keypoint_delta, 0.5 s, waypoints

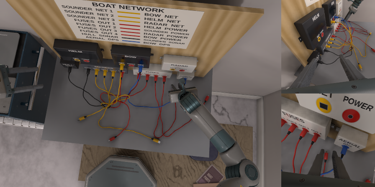R 189 1178 291, -8 86 50, 99 0 17, 26. L -460 1006 288, 76 58 28, 35 0 -94, 74. Base. Camera 1271, 0 98 21, 100 0 0

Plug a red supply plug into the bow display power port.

R500576500499500500499500500 L500500500 B500500500
